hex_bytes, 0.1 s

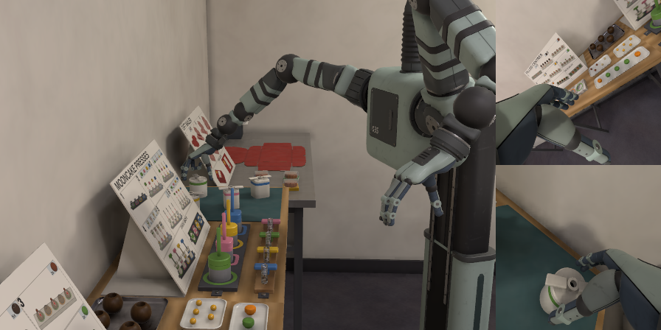R -176 569 1931, -2 97 -24, -100 0 9, 76, tips 12 -5 104, 20 84 106, 6 83 106, -8 34 55. L 270 351 956, 0 100 0, 97 0 25, 81, tips 13 10 103, 18 -89 104, 3 -89 105, -11 -90 102. Base. Camera 625, 0 26 96, 100 2 0

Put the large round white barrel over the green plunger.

7FC7F88188008008000DA800800800800800800800800800800800800800800800800800800000800800800800800800800800800800800800800800800
